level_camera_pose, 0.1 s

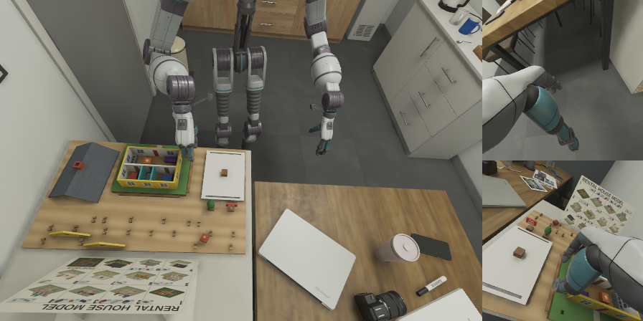R -127 787 506, 11 99 -5, -7 -4 -100, 28, tips 22 23 153, 23 88 155, 9 54 93. L 512 1040 778, -12 99 12, -23 -15 96, 119, tips 22 14 152, 30 -130 154, 6 -130 154. Base. Camera 1661, 7 85 52, 100 -8 0
R468697377511599495493496400028t500500500i500500500m500500500 L628760445488599512477485596119t500500500i500500500m500500500 B500500500

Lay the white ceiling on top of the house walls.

R473698375509599496493496400023t500504500i500495499m500500499
